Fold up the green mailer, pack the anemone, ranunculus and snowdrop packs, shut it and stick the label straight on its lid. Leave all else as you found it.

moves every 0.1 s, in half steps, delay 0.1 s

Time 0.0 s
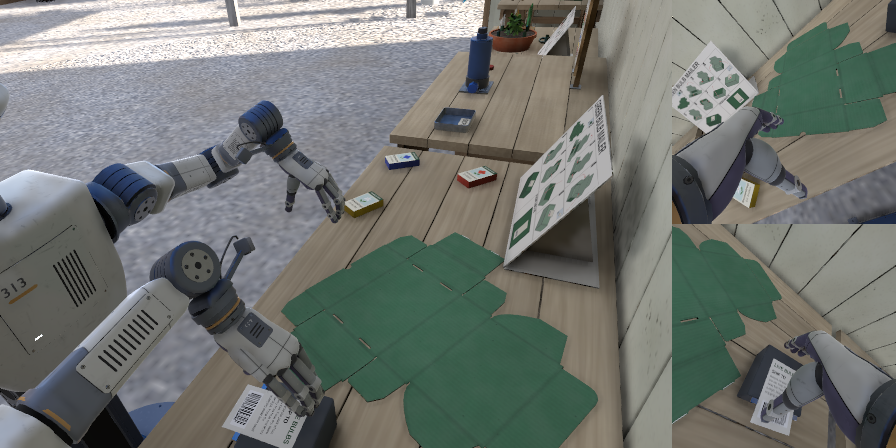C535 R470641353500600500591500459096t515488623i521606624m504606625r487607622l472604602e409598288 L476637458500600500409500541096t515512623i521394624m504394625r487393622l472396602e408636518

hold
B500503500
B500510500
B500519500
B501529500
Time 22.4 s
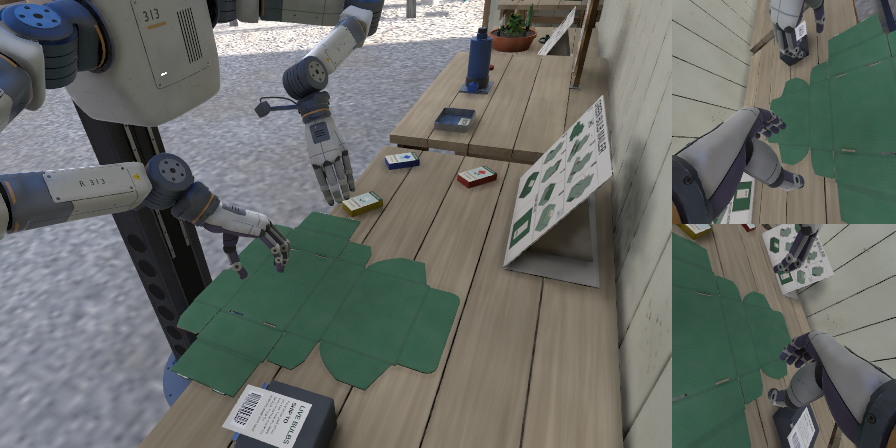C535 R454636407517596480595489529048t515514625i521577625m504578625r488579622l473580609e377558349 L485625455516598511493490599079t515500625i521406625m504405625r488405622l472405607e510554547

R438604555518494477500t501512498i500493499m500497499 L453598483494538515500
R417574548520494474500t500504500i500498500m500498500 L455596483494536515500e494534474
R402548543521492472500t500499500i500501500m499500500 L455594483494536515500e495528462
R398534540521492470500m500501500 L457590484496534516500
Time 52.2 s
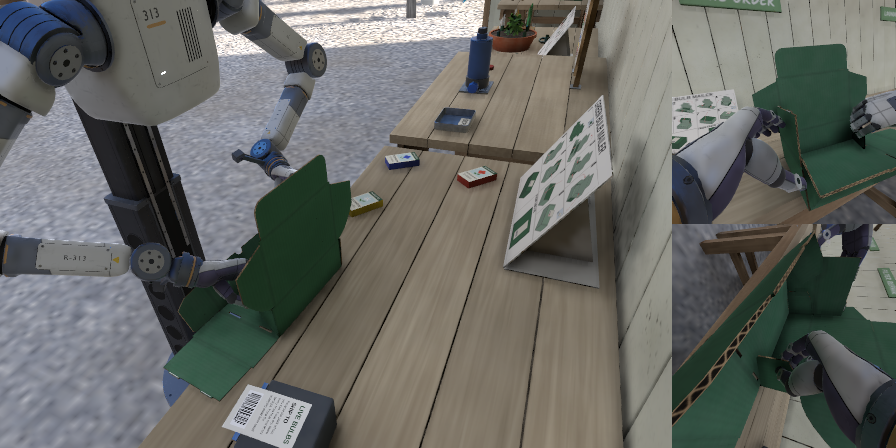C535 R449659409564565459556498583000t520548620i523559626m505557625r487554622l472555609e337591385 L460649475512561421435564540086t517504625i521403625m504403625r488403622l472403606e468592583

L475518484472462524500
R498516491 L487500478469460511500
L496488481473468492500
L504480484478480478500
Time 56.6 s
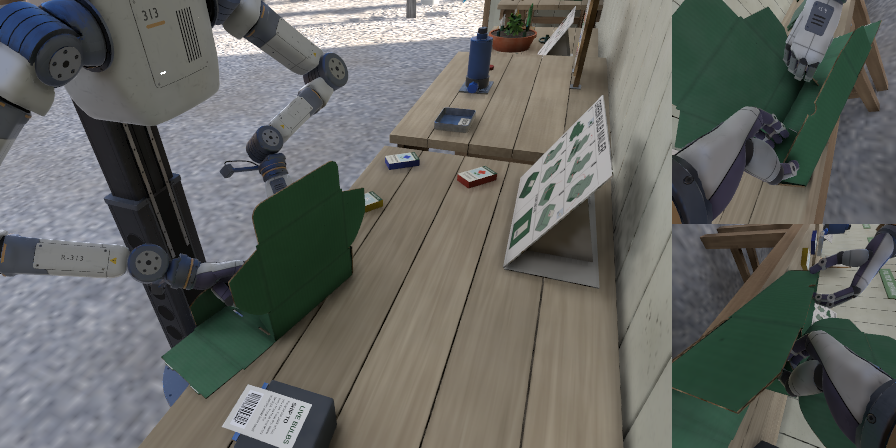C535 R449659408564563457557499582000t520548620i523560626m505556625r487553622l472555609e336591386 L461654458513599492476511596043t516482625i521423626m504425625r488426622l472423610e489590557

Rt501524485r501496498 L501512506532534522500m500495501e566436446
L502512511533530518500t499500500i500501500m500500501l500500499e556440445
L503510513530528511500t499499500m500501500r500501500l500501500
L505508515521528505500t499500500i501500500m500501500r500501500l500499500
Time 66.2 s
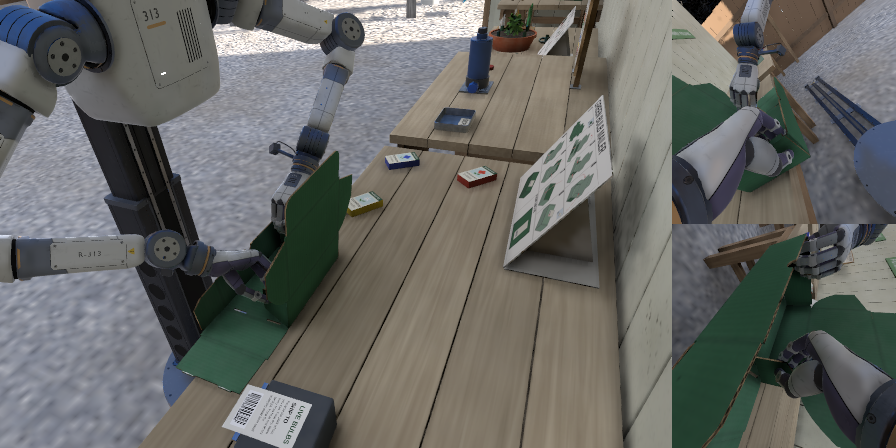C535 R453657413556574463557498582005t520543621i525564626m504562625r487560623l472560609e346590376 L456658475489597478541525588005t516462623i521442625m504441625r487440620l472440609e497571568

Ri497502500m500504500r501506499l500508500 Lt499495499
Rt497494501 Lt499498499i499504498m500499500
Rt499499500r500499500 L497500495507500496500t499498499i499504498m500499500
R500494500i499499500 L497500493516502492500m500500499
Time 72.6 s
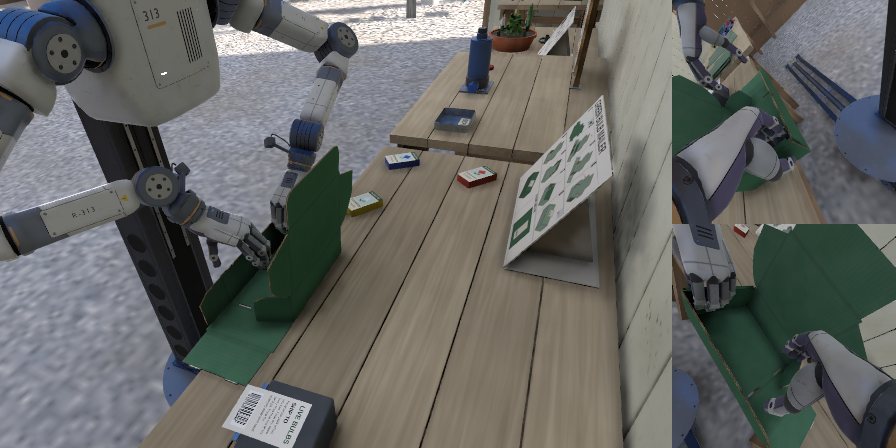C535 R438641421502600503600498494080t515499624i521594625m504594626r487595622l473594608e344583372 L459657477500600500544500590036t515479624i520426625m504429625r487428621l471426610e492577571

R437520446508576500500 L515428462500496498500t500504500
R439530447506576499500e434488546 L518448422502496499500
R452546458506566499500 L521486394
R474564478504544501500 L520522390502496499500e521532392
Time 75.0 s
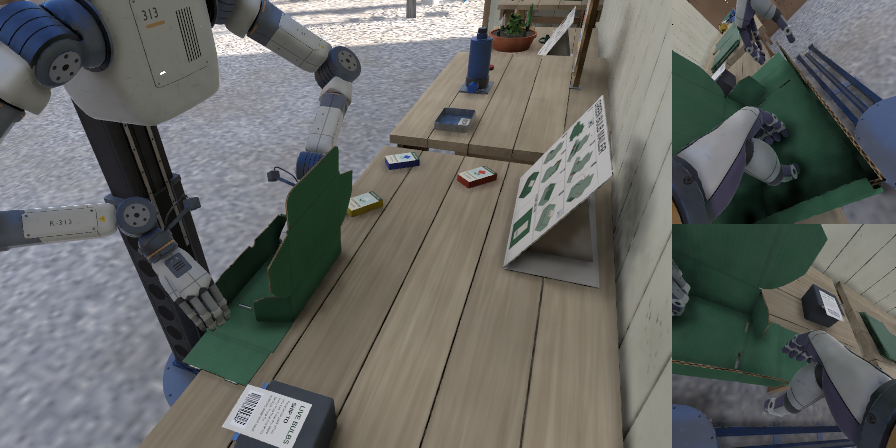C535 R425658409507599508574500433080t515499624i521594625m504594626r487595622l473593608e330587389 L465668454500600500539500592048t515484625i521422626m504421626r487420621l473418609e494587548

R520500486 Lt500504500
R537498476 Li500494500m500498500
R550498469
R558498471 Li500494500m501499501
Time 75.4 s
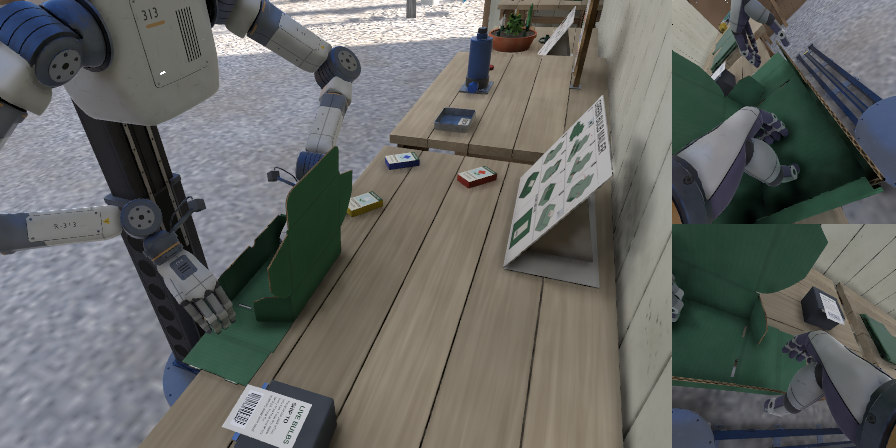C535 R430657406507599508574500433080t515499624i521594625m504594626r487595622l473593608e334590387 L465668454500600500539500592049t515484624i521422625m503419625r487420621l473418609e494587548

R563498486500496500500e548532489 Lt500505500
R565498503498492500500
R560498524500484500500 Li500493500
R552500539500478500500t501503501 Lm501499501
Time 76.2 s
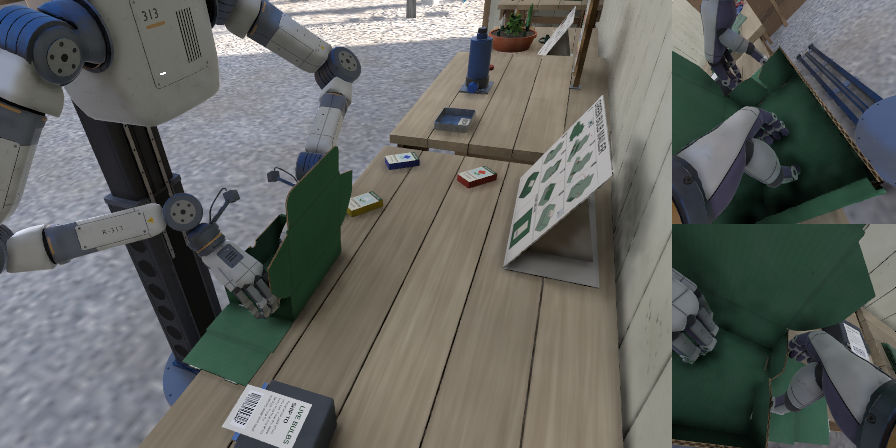C535 R449657417506600508584500445078t514501625i521594625m504594626r487595622l473593608e350603391 L465668454501600500538500592049t516485624i521421625m504420625r487420621l473418609e494588548

R503502556e508524537
R500502543500498500500e503514523 Lt498506500i499493501
R518504519497484495500t502498500i501500501 Lm501500501
R537504492496470493500t501504500i500494501m500495500r500495500l500494502
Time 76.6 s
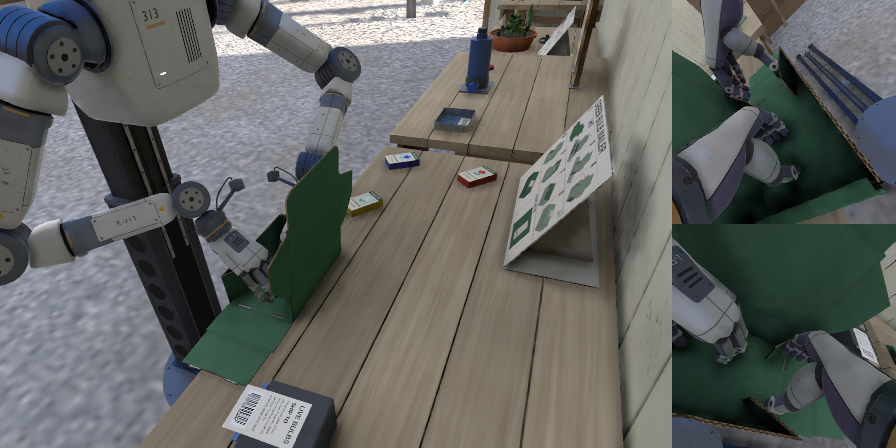C535 R450657426507599508586498448078t516500625i521594625m504594626r487595622l473594608e351607396 L465668454500600500539500592049t515485624i521421626m504420625r487420621l473418609e494588548

R518502459496474493500t499509500i500495500r500490500
R481498434i500492500r500496500l500495501
R452494417t499502500i500498500m500495500r500496500 Lm500500501
R441492412497498497500t500507500i500492500m500489500r500492500l499496499e445410428 Lt499506500
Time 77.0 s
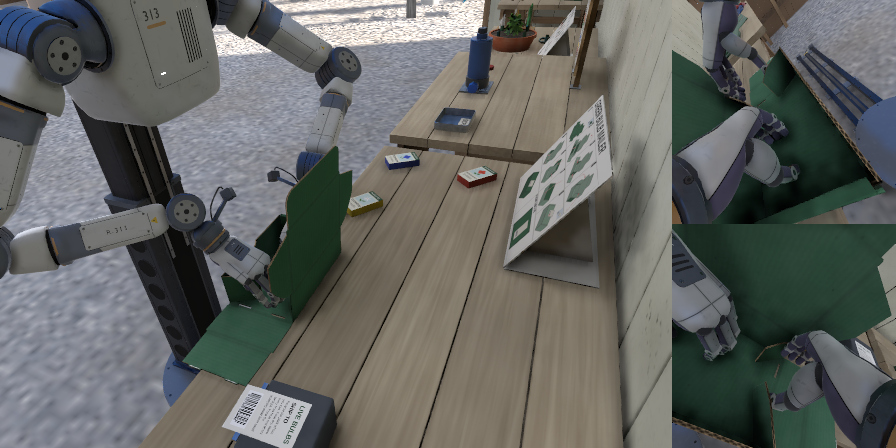C535 R448656415509599507591494459064t515508625i521586626m504588626r487588622l474584611e348598384 L465668454500600499539501592049t515485624i521421626m504420625r487420621l473418609e494588548

R426494421486488489500t500500499i500500499m500500499r500495500l499501499e429398442 Lm500500501
R415496443476478478500t500506499i500497499m500501499r500496500l499500498e415398470 Li500492500
R413498469471472473500t500503500i500495500m500495500r500495500l500499499 Lt499506501
R417496487470470470500t500505500i500495500m500495500l500497500
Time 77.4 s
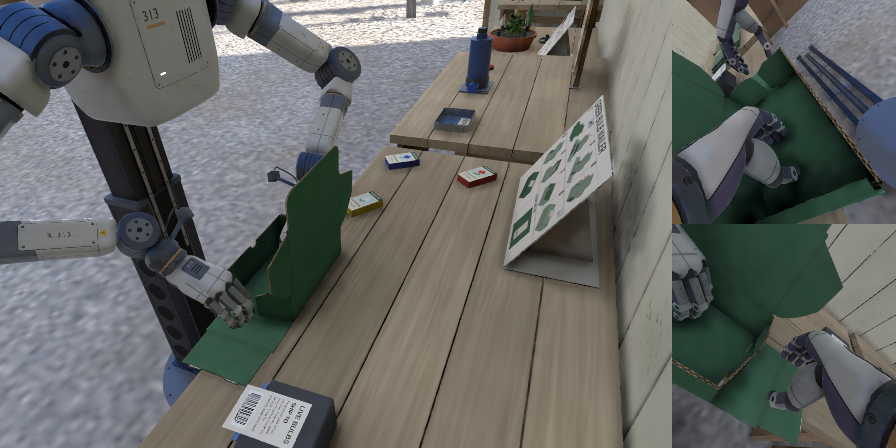C535 R433655402522597495593478472055t515513624i521581625m504584625r487581622l473583609e332578376 L465668454500600499539501592050t515486624i521421626m504421625r487420621l473418609e494588548

R432504492471474473500t500504500i500495500m500495500l500497500e411462572
R447516490474478480500t500502500i500499500m501500500e426482579 Li501495500
R456524488479482483500t500506500i500497500m500498500e453492559
R460526487481484485500t500502500i500499500m500499500e485488513
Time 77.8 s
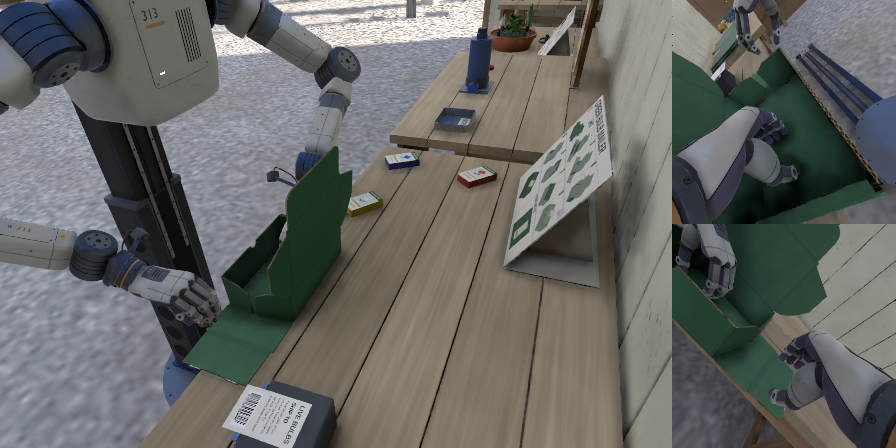C535 R421657400539591484591460493046t515517624i521577625m504579625r487577622l473580609e318572388 L465668454501600500539500592051t515485625i521417625m504421625r487420621l473418609e494588548

R465542482482482481500t499500500e520494466 Lt499507500i500497500
R471560473480480479500t500498500m500498500 Lt499501500i500498500m500501500
R478566470484478480500 Lt500495499i500503500m500502500
R485558476488482483500 Lt500489499i500505500m500503500
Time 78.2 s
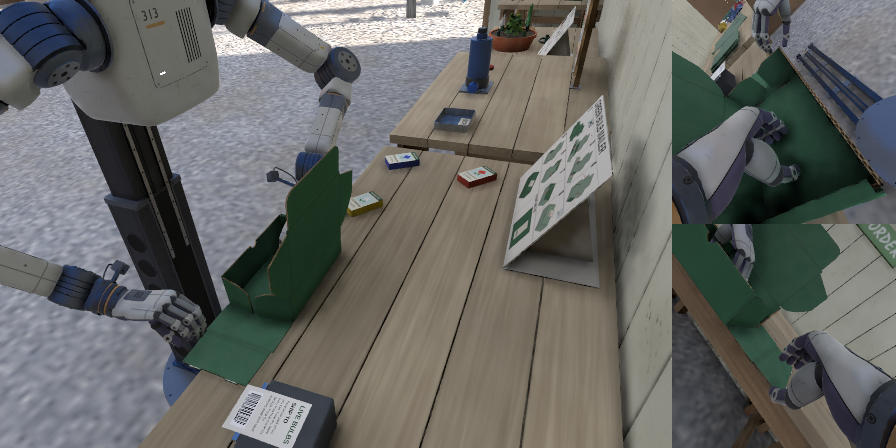C535 R415667395553582479585448510044t515517624i521576625m504577625r487577622l473580609e324574382 L464668453501600500539500592051t515486624i521417625m504421625r487420621l473418609e494588548

R491538486492488490500 Lt501488499i500506500
R497518495497496495500
Lt500490499
Lt500491499i500506500m500502500
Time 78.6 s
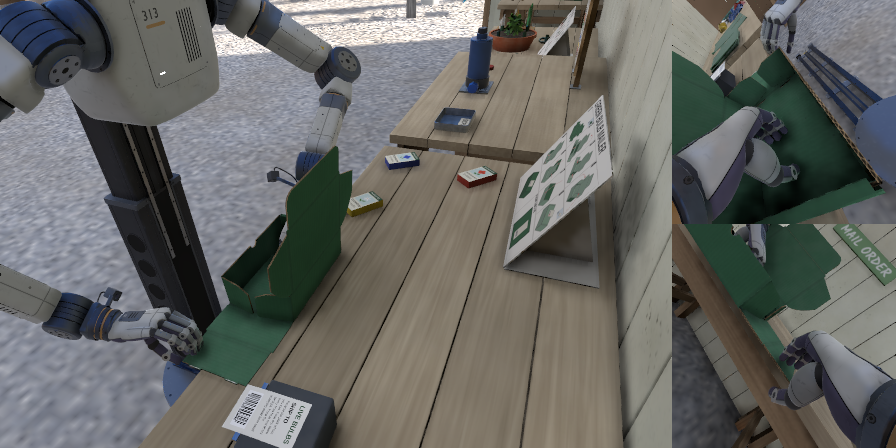C535 R414671393558579479581444516044t515517624i521576625m504577625r487577622l473580609e327577381 L465668454501600500539500592051t515485624i521417625m504421625r487420621l473418609e494588548

Lt500493499i500505500
R511500496 Lt500494499m500501500
R538500488
R558500481 L504528511t500494500i500504500
R556498482 Lt500493500i500505500
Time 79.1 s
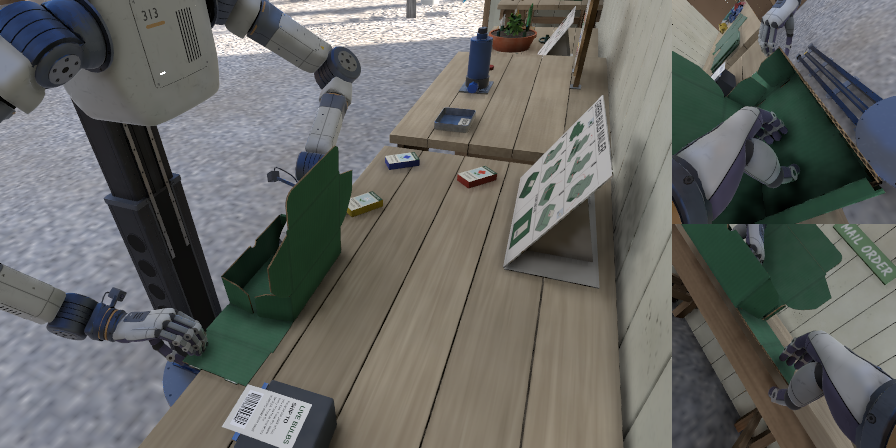C535 R419671392558579479581444516044t515517624i521576625m504577625r487577622l473580609e329579381 L465668454500600500538500592051t515485624i521417625m504421625r487420621l473418609e494588548

R538488488 Lm500502500
R519464496502498500500e492480492 Lt500492500
R510440502504496501500
R508424508506494501500
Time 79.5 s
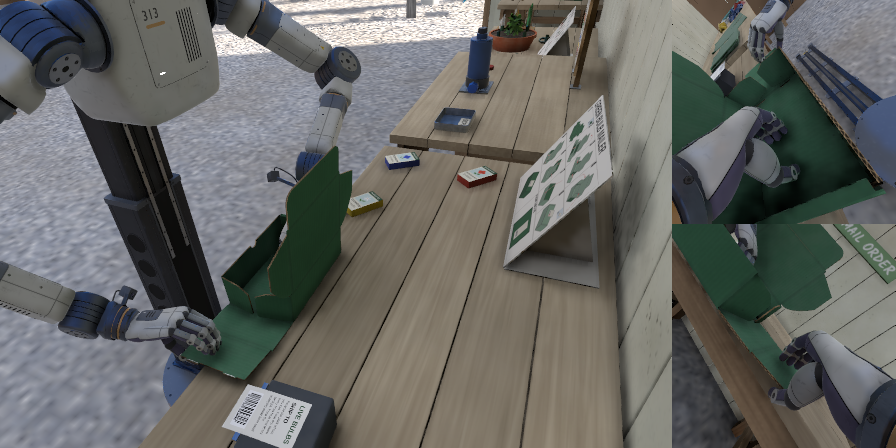C535 R424665391558579481581444516045t516516624i521576625m504577625r487577622l473580609e328576379 L465668454501600500538500592051t515485624i521417625m504422625r487420621l473418609e494587548

R511418513508492500500t499501500
R516420520510490500500 Lt500494499i500505500m500501500
R518422529510490500500 Lt500495499
R524426538510494500500 Li500504500
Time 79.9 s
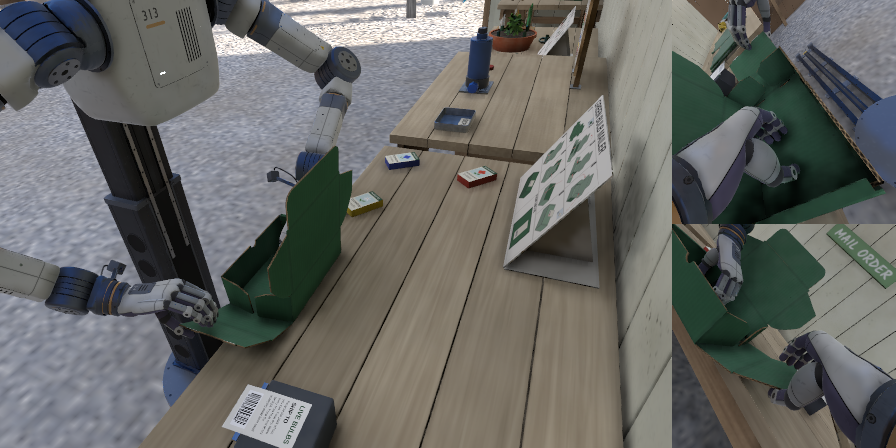C535 R426649395559580489581444518046t515516624i521576625m504577625r487577622l473580609e329564371 L465668454500600500539500592051t515485624i521417625m504422625r487420621l473418609e494588548

R526432547510496500500t499502500e490478500 Lt500495500
R530440554510498500500e481500518 Lt500494500
R531450561510500502500t500503500e476518531
R536458566510502502500t501504500 Li500505500
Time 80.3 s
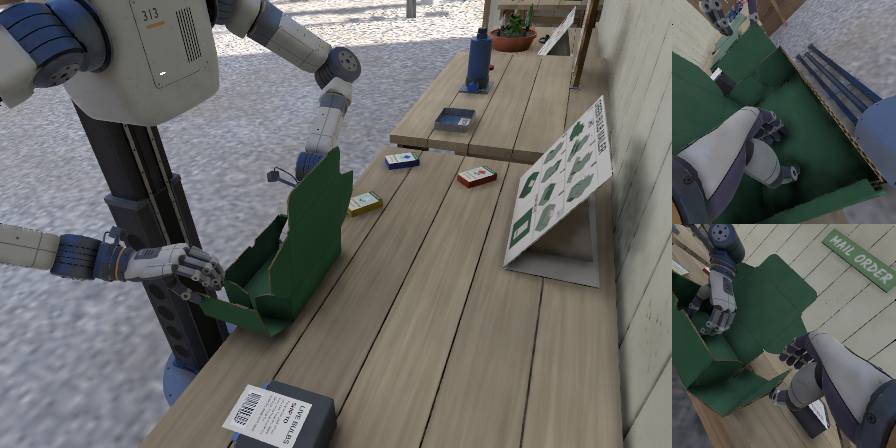C535 R431636406558581495581443515047t513515625i521576625m504577625r487577622l473580609e326562373 L465668454500600500538500592051t515485624i521417625m504422625r487420621l473418609e494588548

R535466568511500505500
R537474562509500504500t503504499
R534484555509500506500t502503499i500499500r500498499l500498500
R531496550510504511500t501506499i500497500m500498500
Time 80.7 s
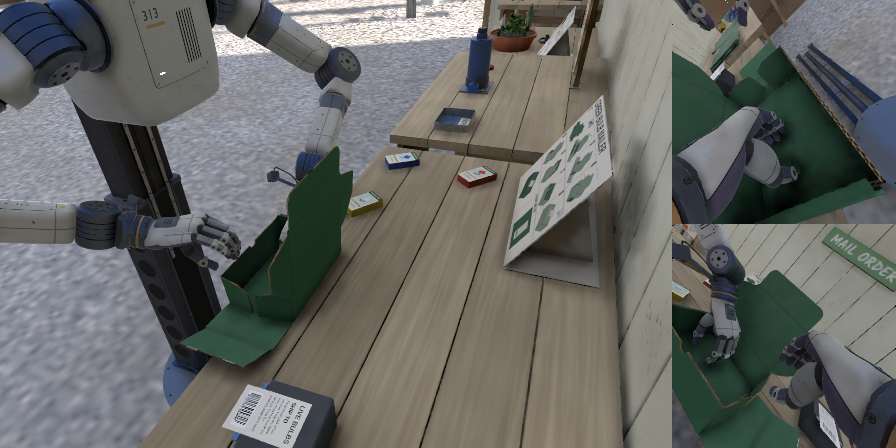C535 R438631419556583500583445511042t515520624i521576625m504577625r487577622l473579609e324572381 L465668454501600500538500592051t515485624i521416625m504422625r487420621l473418609e494588548

R530506548511508515500t500499500i500499500m500499500r500497500l500496500
R526518545508510520500t501511498i500494499m500496499
R526526545503512521500t500501501i500496500m500496500r500496500l500496500
R523536542500512527500t500508499i500495500m500498500
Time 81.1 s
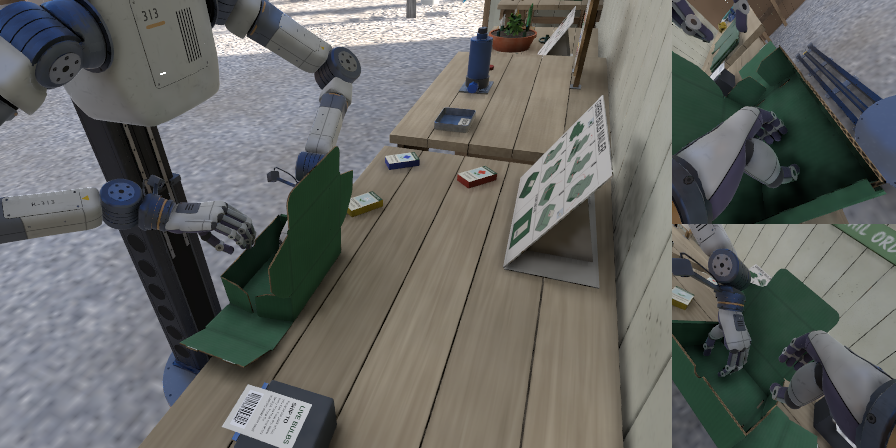C535 R442633429545589501589455503031t516526623i521571625m504573625r488573622l473575609e333583381 L465668454501600500539500592051t515485624i521417625m504422624r487420621l473418609e494588548

R522544536501514531500t499496502i500501501r500499500l500499500
R522550530502514535500t500503500i500498500m500499500r500497500l500497500
R519554523503514540500t501512497i500493498m500495499r500496500l500496500
R515556514504512546500t500501500i500496500m500496500l500496500
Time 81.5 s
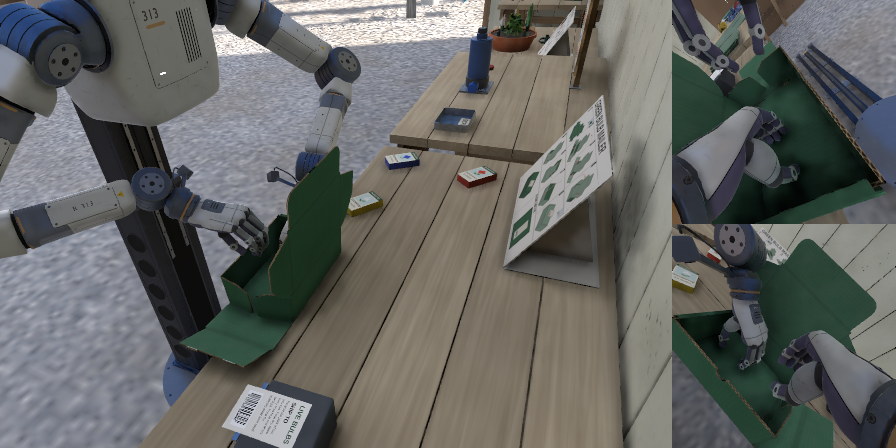C535 R445643435524597498597476493025t516529623i521568625m504571625r488570621l473571609e343598388 L465668454501600500539500592051t515485624i521417625m504422624r487420621l473418609e494588548

R511550507505506550500t499495501i500501501m500498501r500499500l500499500
R506530501504496554500m500500501r500501500l500501500
R500512498503482556500t500493500i500505500m500503500r500504500l500504500e594522475
R493500494501462549500t500496500i500503500e590504457
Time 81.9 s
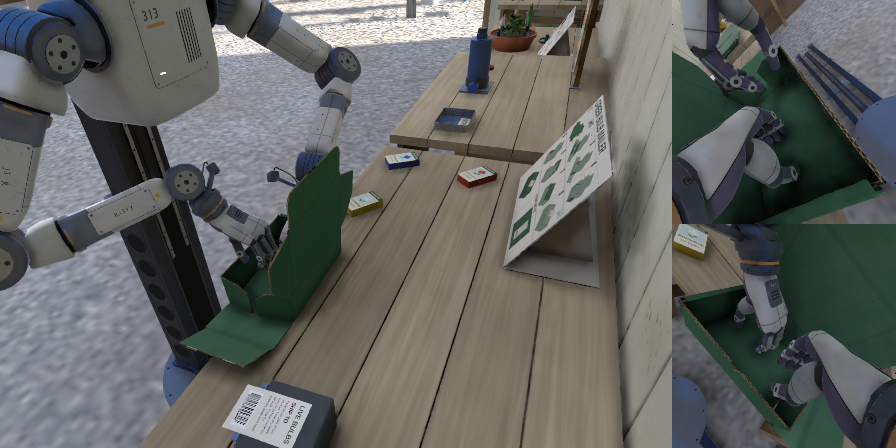C535 R445650436488599500599512495030t515524624i521569626m504569625r488569621l473571609e359606389 L465668454501600500538500592051t515485624i521417625m504422625r487420621l473418609e494588548

R488498489499446541500t500495500i500505500m500504500r500505500l500505500e575488450
R487500487497436532500m500503500
R487500487494432527500t500495500i500505500m500505500r500505500l500505500
R487502485491430522500r500503500
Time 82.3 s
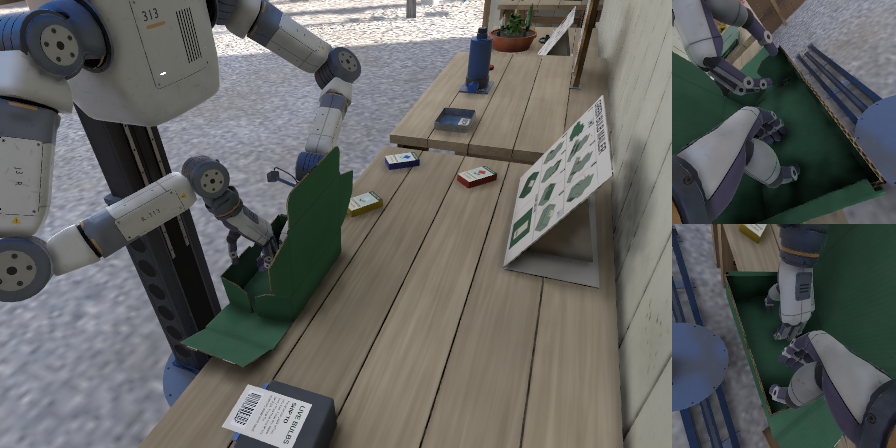C535 R441649434467594487587535533040t515519624i521574626m504574625r487575621l472577609e372603379 L465668454501600500539500592051t515485624i521417625m504422624r487420621l473418609e494588548

R490502483492428519500t500495500i500504500m500505500r500505500l500505500
R492504480493428513500i500503500r500503500l500503500
R495504478497432505500t500496500i500504500m500503500r500504500l500503500
R495510478505438497500m500502500r500502500l500502500
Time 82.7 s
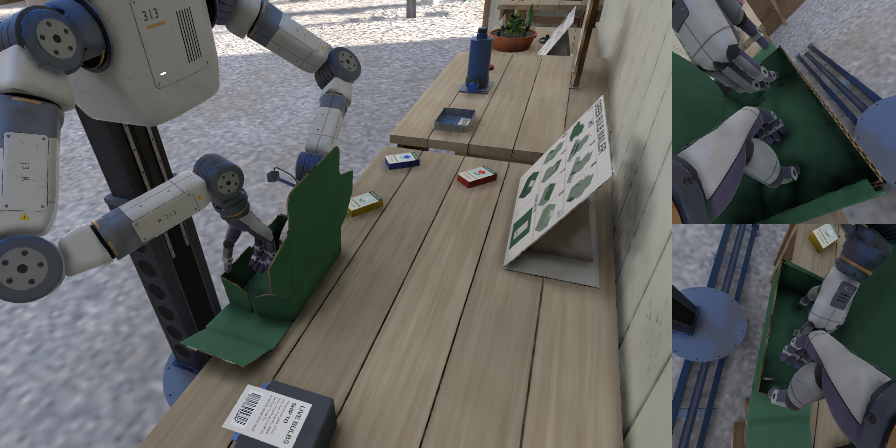C535 R439650429471589466559545567049t515515624i521579626m504579625r487579621l472581609e380598373 L465668454501600500539500592051t515485624i521417625m504422624r487420621l473418609e494588548

R495518478517446490500t500501500i500499500m500499500r500499500l500499500
R494528480528462484500
R494538482537478482500r500495500l500495500
R492542482544492479500t501513498i500494499m500497499
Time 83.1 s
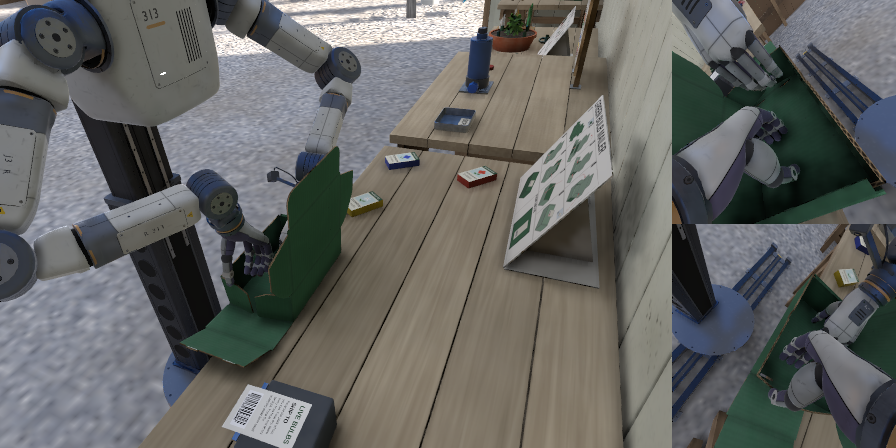C535 R438655426489596475540527588048t515515624i521578626m504578625r487578622l472580609e373590366 L465668454501600500539500592051t515485624i521417625m504422624r487420621l473418609e494588548

R492538482539498481500t501512499l500498500
R497522487524502487500t501511499i500495500m500497500
Rt500495501i500501501
R504502501
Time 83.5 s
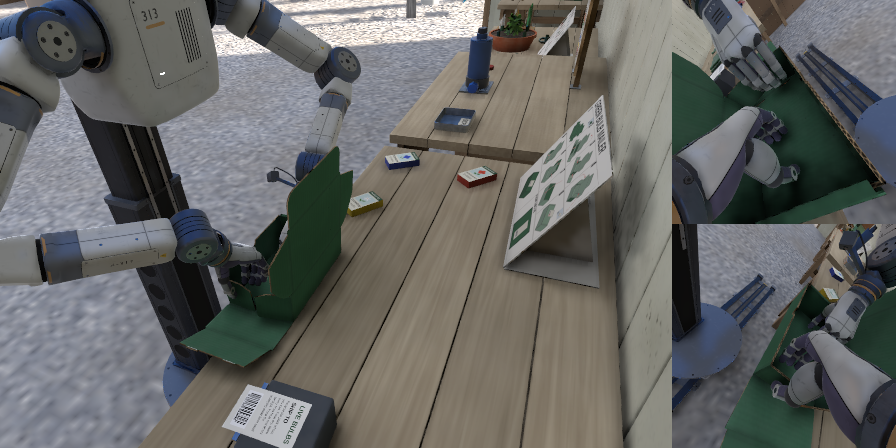C535 R437660424498600493541507591034t516526623i521573625m504575625r487576622l472578609e366585363 L465668454501600500538500592051t515485624i521417625m504422624r487420621l473418609e494588548

Rt499492501i500502500
Rt500497500
R502502499502500500500t500499500
hold
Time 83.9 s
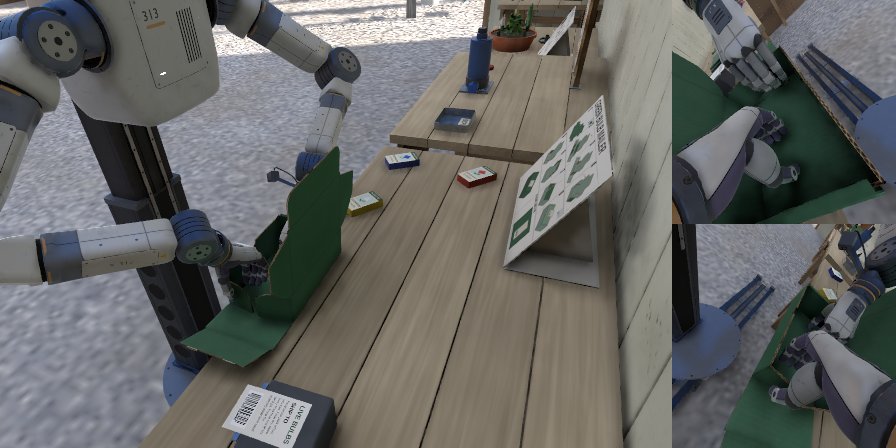C535 R437660425498600493541507591042t515518624i521575625m504575625r487575622l472578609e366585363 L465668454501600500539500592051t515485624i521417625m504422624r487420621l473418609e494588548

R502500499t500496500i500504500m500504500r500504500l500504500
R503476497t500485500i500516500m500516500r500516500l501512500
R504446493t500482500i500519500m500519500r500517500l501515498
R508430485502516500500i500514500m500514500r500514500
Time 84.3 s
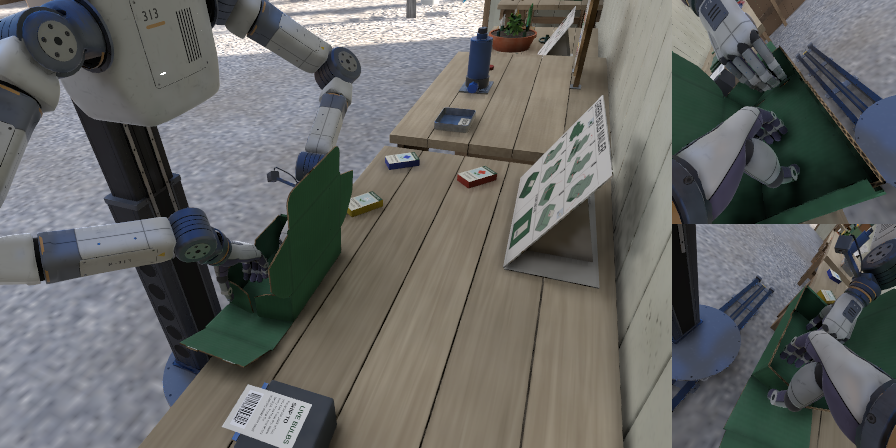C535 R437655424498600494541507591067t515506624i521589626m504588625r487589622l473590609e365582362 L465668454501600500539500592051t515485624i521417625m504422624r487420621l473418609e494588548

R512432476504538501500t500493500l500506498
R512452468504558499500
R513472464507572497500
R513488464507576497500l499502499
